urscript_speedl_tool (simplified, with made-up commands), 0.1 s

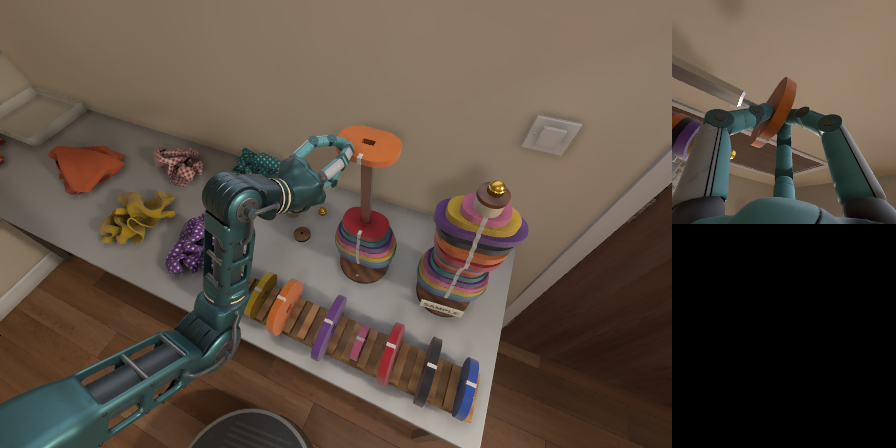R -9 416 465, 67 -3 74, -3 -100 -1, 8, tips 0 -23 151, 6 4 150, -6 3 151. Base. Camera 1692, -5 82 57, 100 6 0

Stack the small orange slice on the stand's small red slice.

speedl(in_tool([0.002, -0.071, -0.001, 0.00, 0.00, 0.00]), a=5)
rq_move(255)
set_thumb([0.000, 0.001, -0.010])
set_index([0.000, 0.000, 0.000])
set_middle([-0.011, 0.001, 0.002])
set_base([0.000, 0.000, 0.00])
